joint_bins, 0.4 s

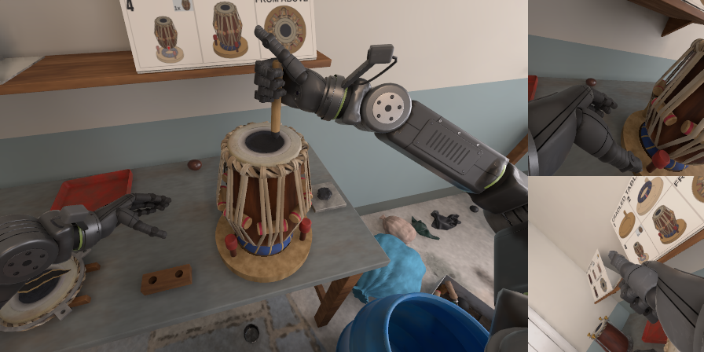R joints 62 61 -45 124 123 -17 58, 448 -72 1179, -23 97 11, 97 22 14, 0, tips 56 79 67, 19 37 49, 5 34 45, -10 32 39, -25 39 51. L joints 25 57 -26 132 65 -51 73, 452 112 918, -4 -81 -58, -100 0 6, 76, tips 13 5 104, 17 -83 106, 3 -83 105, -11 -84 102, -23 -84 88. Torso joints 614. Base. Head -14 43. Camera 133 -20 1289, 71 -18 -68, -24 -97 0

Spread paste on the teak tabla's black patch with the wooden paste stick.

120 128 131 129 130 128 122 0 128 128 128 128 128 128 128 128 128 128 128 128 128 128 128 128 128 128 128 128 128 128 240 128 128 128 128 128 128 128 128 128 128 128 128 128 128 128 128 128 128 128 128 128
